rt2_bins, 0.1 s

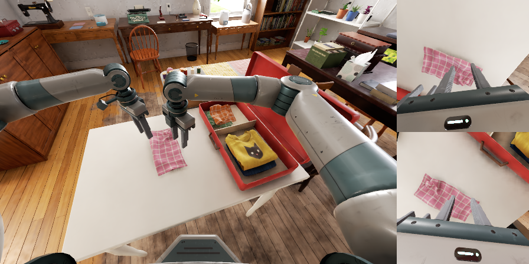R 529 80 88, 2 5 -100, -72 -69 -5, 49. L 572 234 89, -4 -10 -99, 65 75 -11, 49. Base. Head 0 48. Camera 135 2 584, 67 0 -75, 0 -100 0

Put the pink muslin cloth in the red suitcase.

0 132 131 126 129 131 119 152 123 125 126 128 123 117 157 128 128 128 128 128
